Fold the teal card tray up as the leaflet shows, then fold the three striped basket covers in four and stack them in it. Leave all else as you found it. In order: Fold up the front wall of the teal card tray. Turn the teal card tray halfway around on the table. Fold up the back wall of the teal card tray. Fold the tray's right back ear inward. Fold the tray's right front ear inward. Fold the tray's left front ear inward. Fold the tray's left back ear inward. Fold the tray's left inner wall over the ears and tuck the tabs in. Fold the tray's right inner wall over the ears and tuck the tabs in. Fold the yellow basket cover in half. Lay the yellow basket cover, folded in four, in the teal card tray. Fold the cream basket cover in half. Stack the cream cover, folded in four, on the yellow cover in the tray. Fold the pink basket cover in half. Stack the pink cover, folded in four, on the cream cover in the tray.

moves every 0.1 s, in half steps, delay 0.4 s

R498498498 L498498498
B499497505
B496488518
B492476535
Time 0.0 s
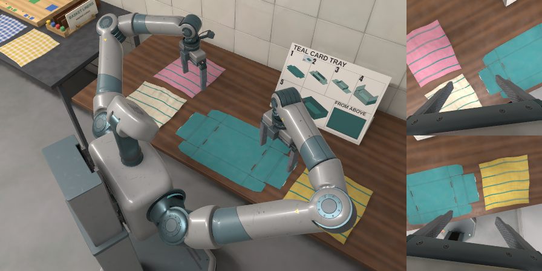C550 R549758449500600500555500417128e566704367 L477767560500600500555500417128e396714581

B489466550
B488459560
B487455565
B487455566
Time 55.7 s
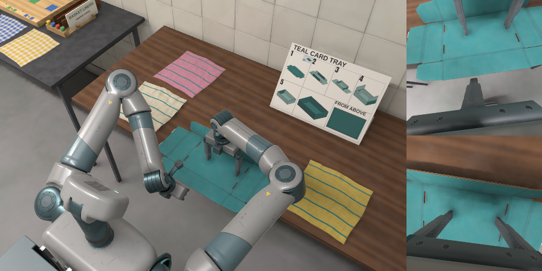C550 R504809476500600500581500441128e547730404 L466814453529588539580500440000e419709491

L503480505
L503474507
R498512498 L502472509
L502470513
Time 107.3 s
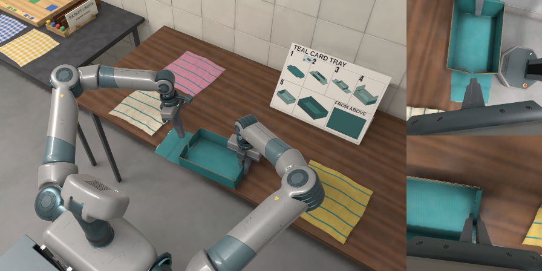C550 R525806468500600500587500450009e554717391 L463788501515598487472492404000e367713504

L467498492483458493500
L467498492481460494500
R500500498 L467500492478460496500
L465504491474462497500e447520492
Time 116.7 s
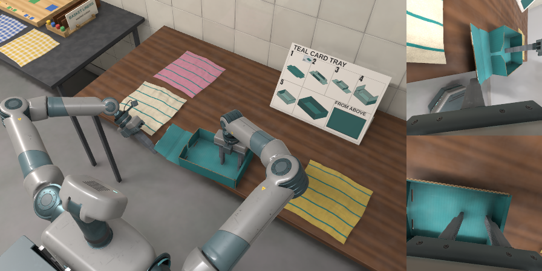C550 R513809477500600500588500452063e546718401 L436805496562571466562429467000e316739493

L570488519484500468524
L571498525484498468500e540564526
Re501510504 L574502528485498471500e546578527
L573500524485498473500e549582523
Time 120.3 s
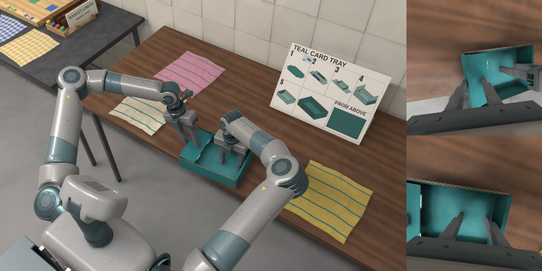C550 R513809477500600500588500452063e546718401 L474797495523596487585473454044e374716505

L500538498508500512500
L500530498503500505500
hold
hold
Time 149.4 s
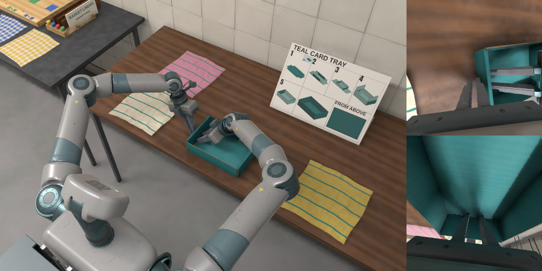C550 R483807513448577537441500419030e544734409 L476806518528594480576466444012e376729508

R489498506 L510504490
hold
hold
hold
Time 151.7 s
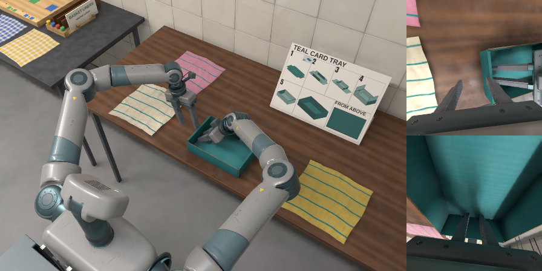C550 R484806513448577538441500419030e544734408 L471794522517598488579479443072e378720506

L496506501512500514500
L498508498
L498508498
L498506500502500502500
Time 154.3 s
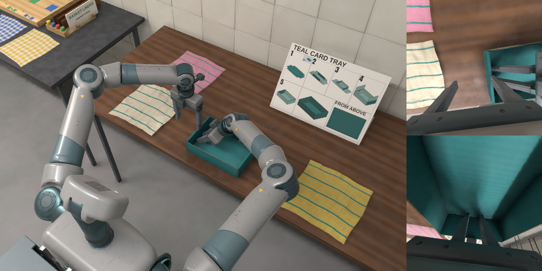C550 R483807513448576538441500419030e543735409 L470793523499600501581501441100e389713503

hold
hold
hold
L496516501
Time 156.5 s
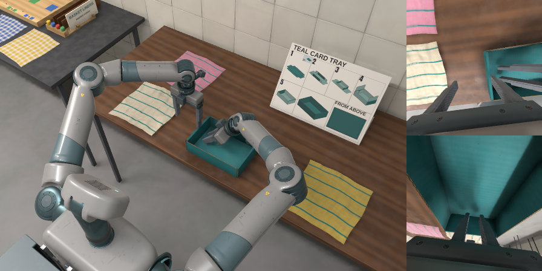C550 R489803509448577537441500419030e548732404 L470788523497600502581504441100e389709501

R542428473 L522450459498526498500
R545426466500500500518 L525448452498530498480
R547432456498500498500e522460457 L526456450496534497500
R547442446495500495500 L524466448496534497500
R547446434492500488500 L521476443498536498500e518488491
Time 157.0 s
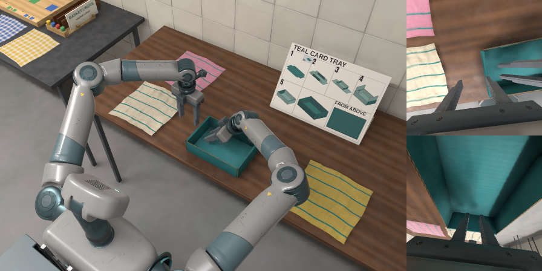C550 R492798507448577537441500419030e549730402 L471785521498600501577502436070e390709501

R551450422487500483500 L518480438500538498500
R555452411486500479500 L513484431500540500500
R559456401484500479500 L508486426500540500500
R565460394482500476500e510438437 L503488421498540500500
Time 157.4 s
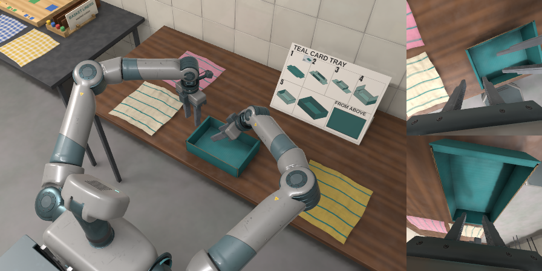C550 R500787500449578537441500419048e553723394 L476778512500600500563500422050e391706499

R565466390482498476500e508442434 L501490419498542500500
R566472386482498476500e507446432 L500492414498544500500
R566480384482500476500e507454432 L502494411500544500500
R564488386484500479500e509464430 L507494410500544500500
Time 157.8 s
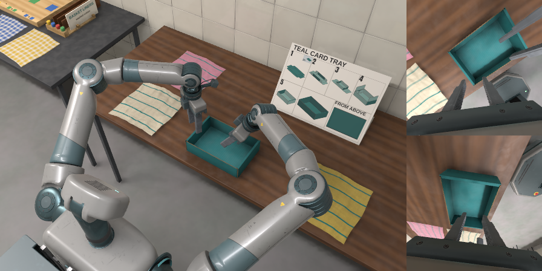C550 R510779485459586530441500419048e556712383 L478775500500600501542501409050e393703498

R560494387483500481500 L513494409500544500500
R556498386485500483500 L519496410500542502500
R552498386486500485500 L527498409500542502500e552494481
R546500384488500486500 L533500409498540500500e559494478
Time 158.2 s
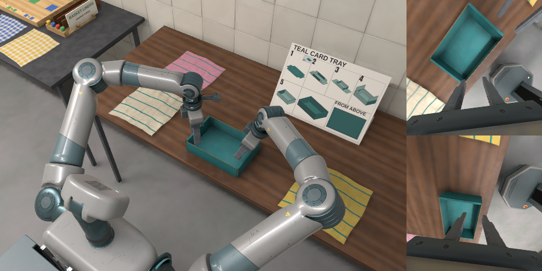C550 R522774465472594521441500419048e558701370 L479774486500600500517500402050e394701497

R542498386488500486500 L538498407498540500500
R537498387488500486500 L538498405498540500500
R533498390488500488500e506498422 L540498406500538500500
R530500392490500488500e508508422 L542500406500536500500
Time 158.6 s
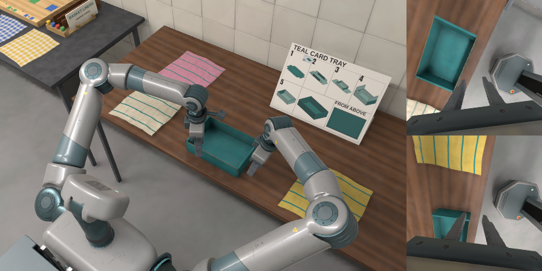C550 R531774448480597514441500419048e561697356 L482774472500600501495501400050e400700494

R526498395490498488500e514524423 L544498408500534498500
R525498399490500488500e516532428 L545498411498534498500
R522498402490500488500e511528431 L544498415498532500500
R519498408492500490500e504520434 L544500419498530500500
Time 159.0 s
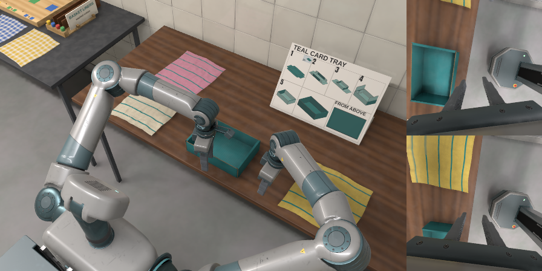C550 R539774426489599508441500419048e563697340 L490774454499600500468500405050e412699490

R517498418492500490500 L540500426500526500500
R511498443 L526498448500518498500
L513498474
hold
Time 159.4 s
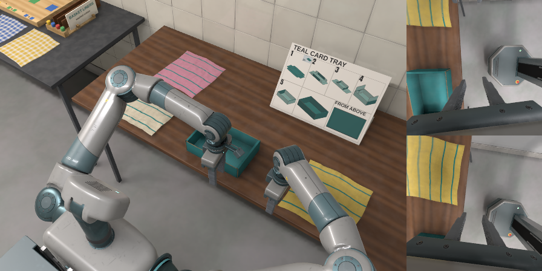C550 R544774409496600503441500419048e565701326 L498774439499600500450500413050e424699483

hold
hold
hold
hold
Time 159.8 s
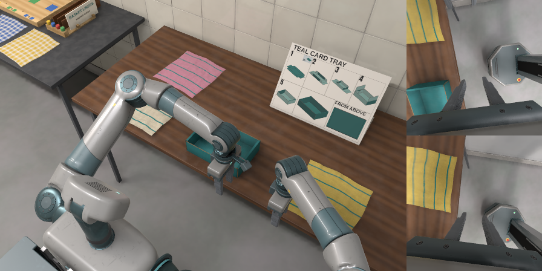C550 R546774400499600501441500419048e566703317 L503774431500600501441500419050e432699477

R496498499
R494498501
hold
hold
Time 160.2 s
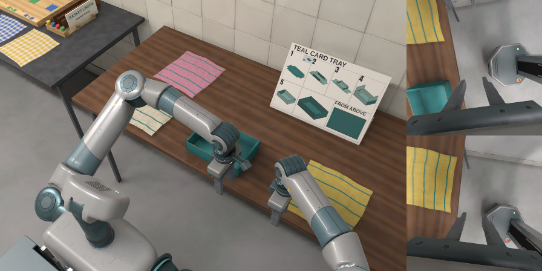C550 R546774400499600500441500419048e565703317 L503774431500600500441500419050e433699477

hold
hold
B502499500
B505496500
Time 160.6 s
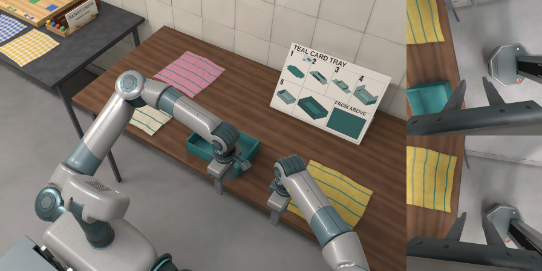C550 R546774400499600500441500419048e565703317 L503774431500600500441500419050e433699477

B508494500
hold
B502498500
R492494499
B501499500
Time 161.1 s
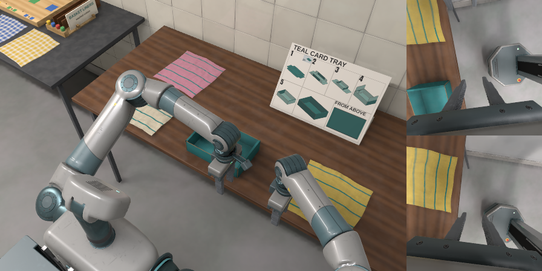C550 R547774400500600500441500419048e567703318 L505774431500600500442500419050e434699478

B502498500
B504497500
B505497500
B505496500
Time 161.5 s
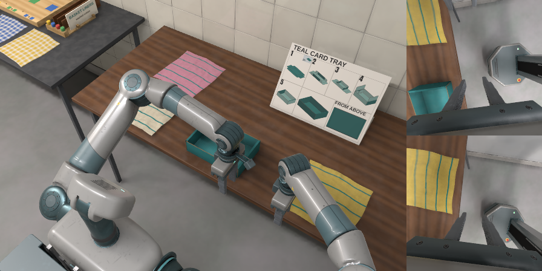C550 R548774401499600500441500419048e568703318 L506774431500600500442500419050e435699478

B505496500
B505496500
B506495500
B507494500
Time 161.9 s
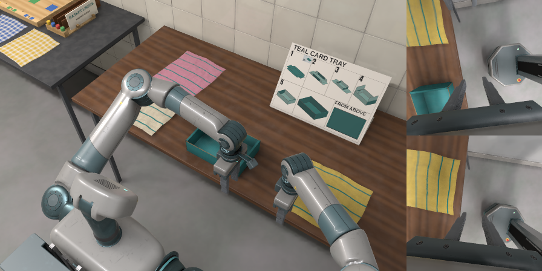C550 R551774402499600500441500419048e570703319 L508774432500600500441500419050e437699479

B508494500
B508494500
B508494500
B508494500
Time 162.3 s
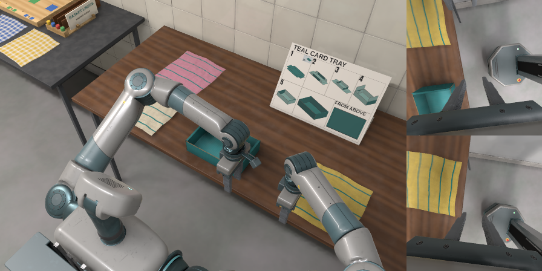C550 R553774402499600500441500419048e573703320 L511774433500600500442500419050e440699479

L496498499 B508494500
B508493500
B509493500
B509493500
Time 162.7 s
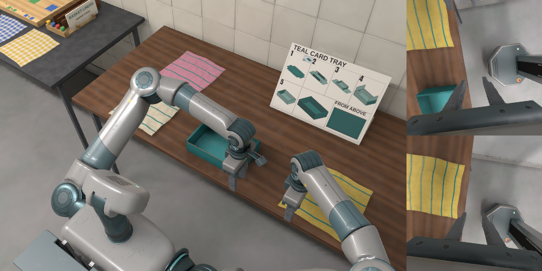C550 R557774403499600500441500419048e577703321 L515774434500600500442500419050e444699480

B508494500
B508494501
B508494500
B508493500
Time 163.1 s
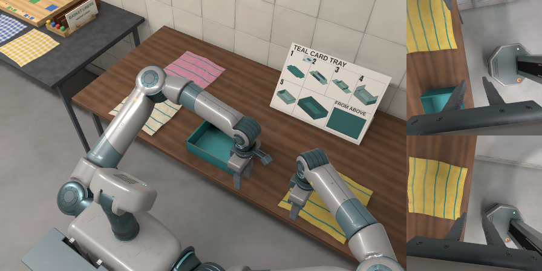C550 R562774405499600500441500419048e582703322 L519774435500600500442500419050e449699482

B508494500
B507494500
B507495500
B506495500
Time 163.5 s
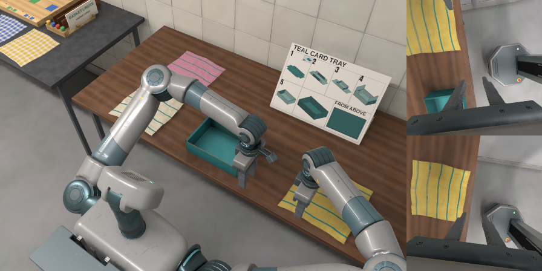C550 R566774406499600500441500419048e586703323 L524774437500600500442500419050e453699483

B506496500
B505496500
B504496500
B504497500
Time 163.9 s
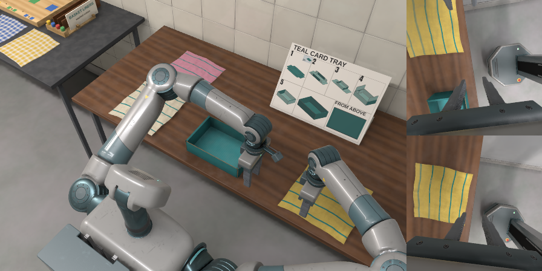C550 R570774407499600500441500419048e590703325 L528774438500600500442500419050e457699484

B503498500
B503498500
hold
hold
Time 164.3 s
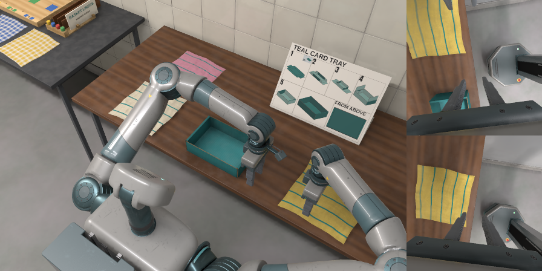C550 R572774408499600500441500419048e593703325 L530774439500600500442500419050e459699485

hold
hold
hold
hold
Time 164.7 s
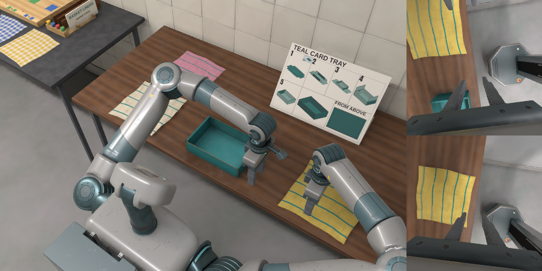C550 R574774408500600500441500419048e594703326 L531774439500600500442500419050e461699485

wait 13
R532502504500500500497 L532502504500500500496
R565504510500502500497e516534503 L565504510500502500500
R594512511e520546504 L593512515
R502500498500500500500 L491500496500500500500
R504500499
hold
hold
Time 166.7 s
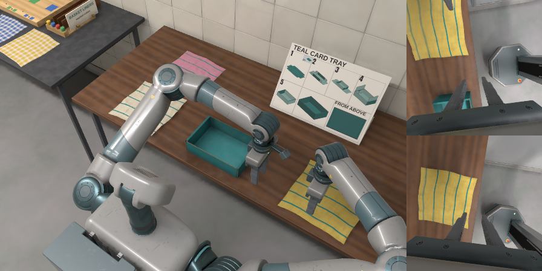C550 R576773409500600500441500419045e594704326 L535774440500600500441500419046e464701484

hold
R502500498
Re496490501
Re492482500
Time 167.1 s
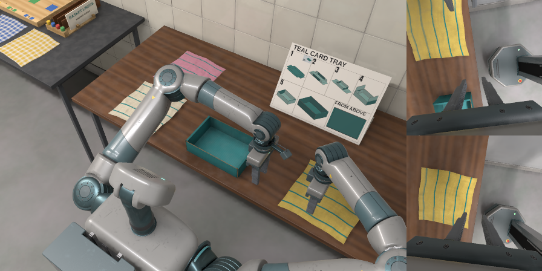C550 R576773409500600500442500419045e594703326 L534774439501600500441500419046e463701485

hold
hold
L492496499
hold
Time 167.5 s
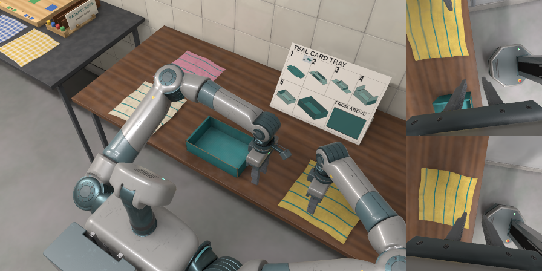C550 R576774409500600500441500419045e594703326 L534774439500600500441500419046e463701485

R498500500
R498498500 B501501499
B506506495
B514515486
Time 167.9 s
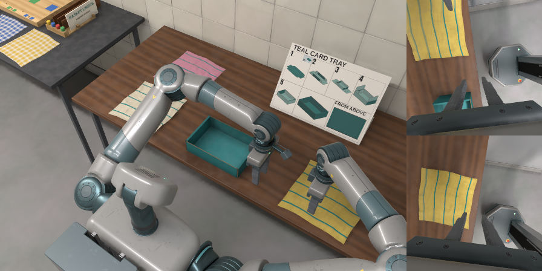C550 R576774409500600500441500419045e593701326 L534774439500600500441500419046e463701485

B525526476
B534534468
B540540463
B541541461
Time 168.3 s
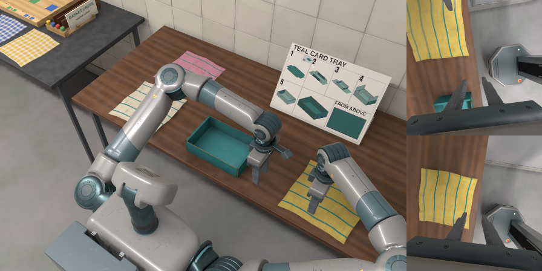C550 R577773409500600500441500420045e593701327 L535774440500600500440500420046e463701486

B540540462
B535535466
B528528473
B518519482
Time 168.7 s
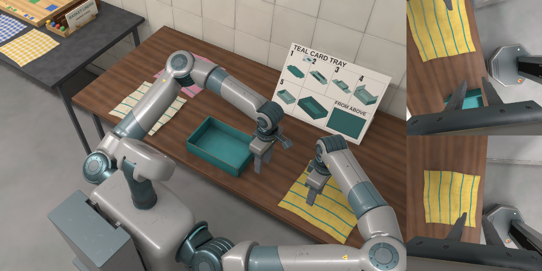C550 R578774418500600500433500426045e586701332 L539774452500600500433500426046e471701502

B508509492
hold
hold
hold
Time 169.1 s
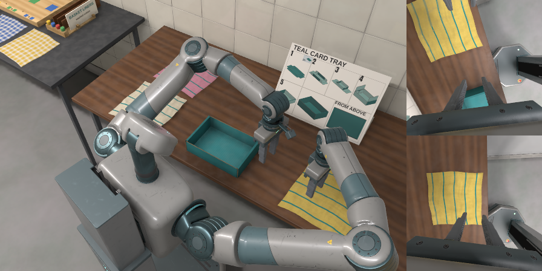C550 R579774424500600500426500432045e579701338 L544774462500600500426500432046e483701519

hold
hold
hold
hold
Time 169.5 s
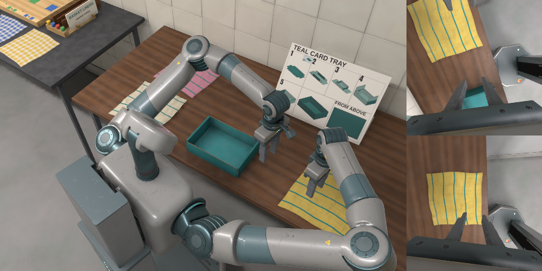C550 R579773424500600500426500433045e578701339 L545774462500600500426500433046e484701522

hold
R523504496500498500500e513526498 L518506491500498500500
R548512493500496500500e519542495 L540512483500496500500
R572522487500494500500 L561522477500494500500
